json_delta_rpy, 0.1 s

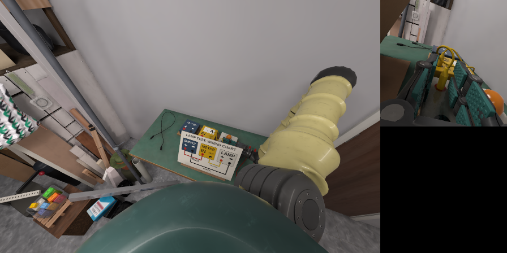R 394 -505 94, 91 42 -2, 42 -91 1, 28. Base. Head -34 49. Camera 115 -46 814, 55 -36 -75, -55 -83 0

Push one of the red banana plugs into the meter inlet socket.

{}
